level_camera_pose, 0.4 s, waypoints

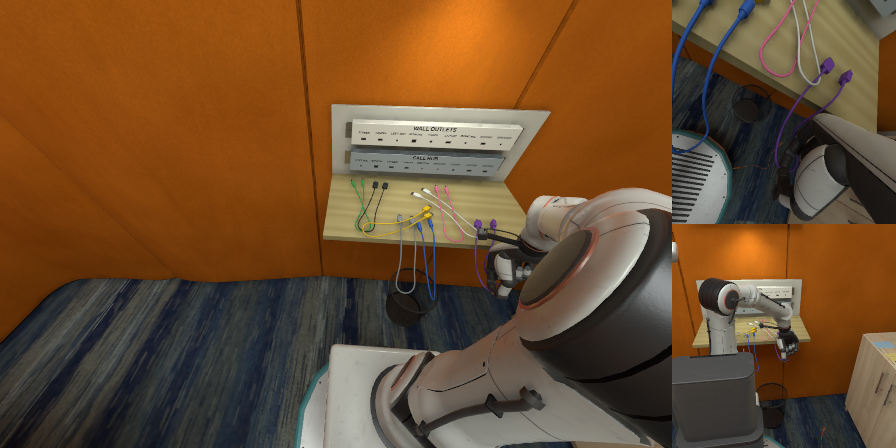R 449 604 279, -3 86 -51, 37 49 79, 0, tips 25 57 155, 27 76 157, 9 64 89, -14 61 79, -31 60 72. Base. Camera 1418, 0 74 67, 100 0 0
R612651320497586449537549579000t500500500i500500500m500500500r500500500l500500500 B500500500

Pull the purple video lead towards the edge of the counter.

R612651320497586449537549579007t500488500i497513500m499498515r500497511l501497509
